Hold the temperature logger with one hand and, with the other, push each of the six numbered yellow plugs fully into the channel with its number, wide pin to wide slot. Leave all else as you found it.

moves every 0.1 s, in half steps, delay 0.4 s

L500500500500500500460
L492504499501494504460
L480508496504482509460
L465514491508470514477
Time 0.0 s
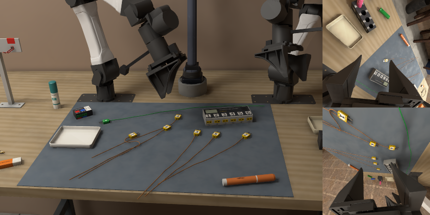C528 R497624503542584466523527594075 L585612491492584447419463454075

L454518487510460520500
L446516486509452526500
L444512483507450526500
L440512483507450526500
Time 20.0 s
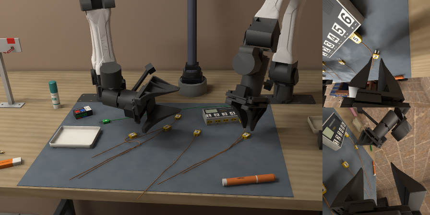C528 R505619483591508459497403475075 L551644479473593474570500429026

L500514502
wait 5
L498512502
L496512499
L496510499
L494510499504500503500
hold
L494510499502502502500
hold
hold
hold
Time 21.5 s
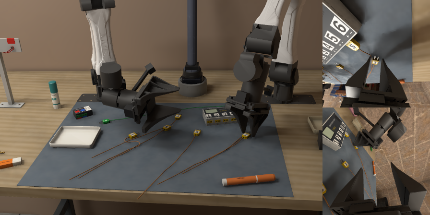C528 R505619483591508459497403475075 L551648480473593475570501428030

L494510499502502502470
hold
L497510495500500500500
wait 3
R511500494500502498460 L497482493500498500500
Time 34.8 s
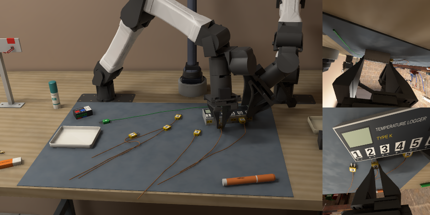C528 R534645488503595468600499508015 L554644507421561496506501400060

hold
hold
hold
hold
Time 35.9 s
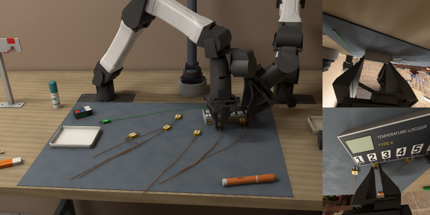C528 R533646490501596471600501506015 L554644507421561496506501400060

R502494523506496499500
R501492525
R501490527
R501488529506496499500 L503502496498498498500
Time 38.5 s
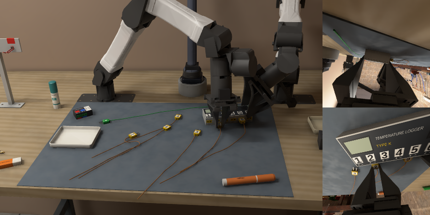C528 R534646491501596471600501506015 L554644507421561496506501400060

hold
R498486522506496499500 L512506482
R496490511504496499500 L509506483495494493500
R494494501502498500500 L508506487
R493498495 L508504489497496495500
R499498504502496500500 L506504491
R505498515502494500500 L505502495498498498500
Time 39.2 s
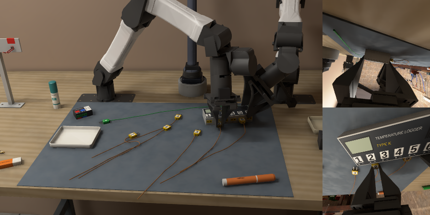C528 R534646491501596470600501506015 L554644507421561496506501400060

R502496521504496501500 L503502496
R501494527508494500500 L502502498500500498500
R499490528 L505504495499498496500
R501486529 L508506489497496495500
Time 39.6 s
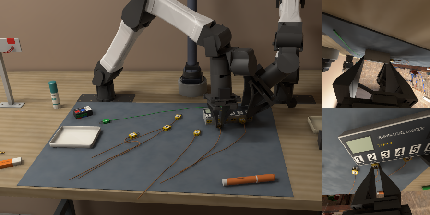C528 R534646491501595470600501507015 L554644507421561496506501400060

R500480531508496500500 L511506484495492493500
R500478533509494498500 L514508480494492491500
R502476533 L514508480
hold
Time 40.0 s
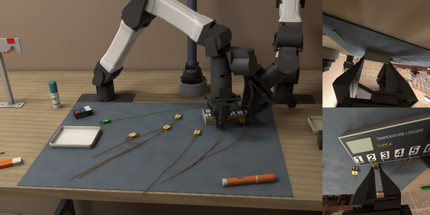C528 R534645492501596471600501508015 L554644507421561496505501400060

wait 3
R498482534508496500500 L515510485496492489500
R496488534508498500500 L518514489498492487500
R493492535 L520518494500492488500
R490498541510498502500 L522520494501490486500
R484504562519496506500 L526520481497486483500
R477508589530492512500 L532520461490482480500
R466510628544490516500 L542514427474474475500
R451510672559492523500 L556506388459464468500
R436506708576488531500 L569494352444452463500
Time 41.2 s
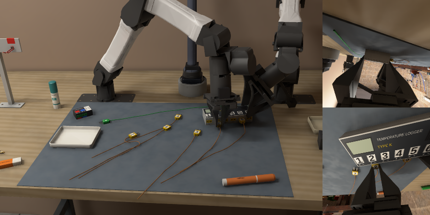C528 R534646492502596470600500507015 L554644507421561496506501400060

R424502738589480537500 L581484322431444458500
R424502742589474537500 L584482316429442458500
R424504742587468537500 L583480318
R422504740
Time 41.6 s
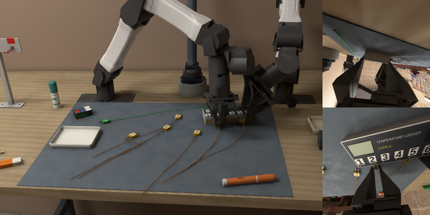C528 R533646495501596472600500503015 L555644507422562495506500400060

R420506737589474537500
R422504731593484538500
R425504722591488538500 L578482325431446458500
R442508676572488530500 L559490361445458467500
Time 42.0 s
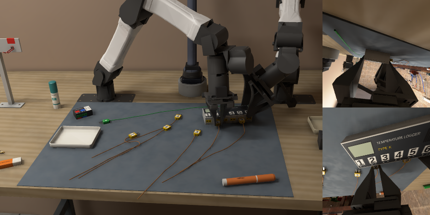C528 R533646496502596471600500507015 L555644506422562494507500400060

R465510622551486520500 L537498401461474478500
R480508576532488514500 L522500439476484485500
R491506539517492507500 L509502465485492493500
R494504533513494505500 L507502473489494494500
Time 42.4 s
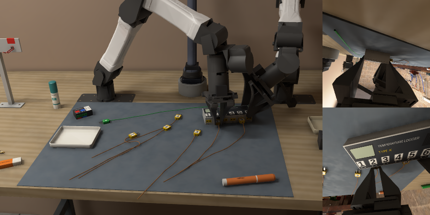C528 R533646496502596471600500505015 L555644506422562494507500400060

R493504535
hold
hold
R497502518507496503500 L507504483493496495500
R500498498500500500500 L503504494498498498500
R503494482492502499500 L501504506504500499500
R507492473489502496500 L499502514506502501500
R507496487494500497500 L501502506504500501500
R506500503500498500500 L502500500500498500500
R503500505 L500500500
R502500502500500500500
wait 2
R502500502500500500510
R502500502500500500507
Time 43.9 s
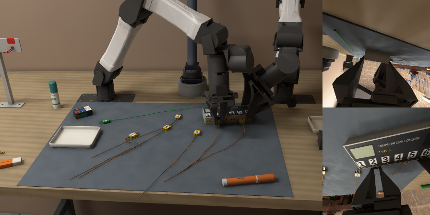C528 R533645494502595468600500505015 L554644507421561496506501400060

hold
hold
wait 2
R500486498
R500460492500502500500
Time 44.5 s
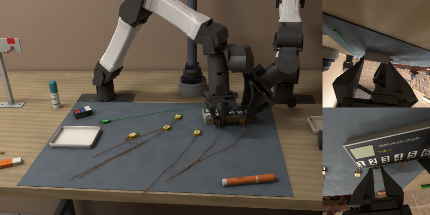C528 R533645494502595468600500505022 L554644507421561496506501400060

R487446483498512500500
R464450467492530499500
R441466458490546500500
R434478459488552500500
R433494469487548502500
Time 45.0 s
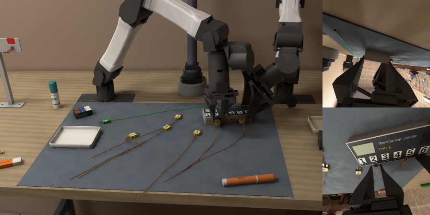C528 R533641493501595469600500503022 L554644507421561496506501400060

R437506476489540502500
R457516482491528502500
R478522486494516501500
R491516492496508499500
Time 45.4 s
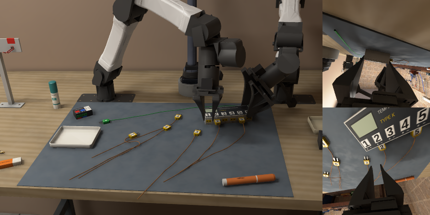C528 R522638486490593464596500471022 L554644507421561496506501400060

R495508493
hold
hold
hold
